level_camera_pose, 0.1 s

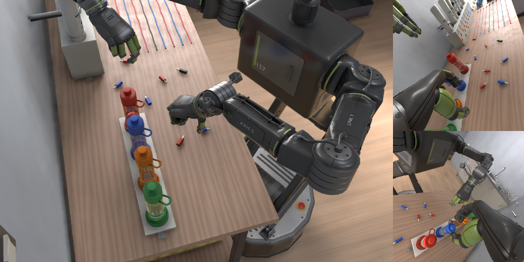R -190 755 803, 0 100 0, 80 0 -60, 33, tips 15 23 124, 23 71 125, 7 71 125, -10 40 66, -21 39 60. L -18 906 681, -1 100 0, 80 0 -60, 60, tips 15 -10 125, 24 -84 126, 7 -84 125, -10 -40 66, -21 -39 60. Base. Camera 1120, 0 81 58, 100 0 0
R452689451500600500580500440033t500500500i500500500m500500500r500500500l500500500 L495727420499600500580500440060t500500500i500500500m500500500r500500500l500500500 B500500500

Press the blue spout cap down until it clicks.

R452689451500600500580500440032m500501500 L503728419500600500580500440060
